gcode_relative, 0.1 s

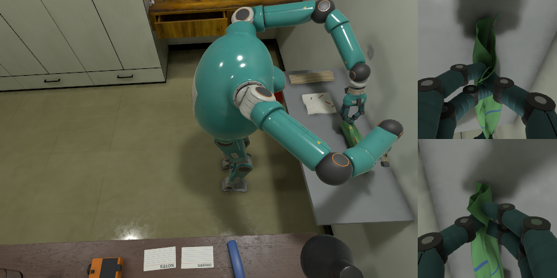R 505 -354 937, 22 0 -97, -97 -2 -22, 0, tips 0 -10 146, 12 1 146, -12 1 147. L 499 -147 940, 18 -31 -93, 98 1 18, 0, tips 0 3 145, 12 -9 146, -12 1 145. Base. Camera -124 -782 1840, -3 53 -85, 100 -2 -5

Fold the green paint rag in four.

T1 G91 G1 X-3.5 Y-0.2 Z-0.8
T2 G91 G1 X-4.1 Y0.4 Z-1.1
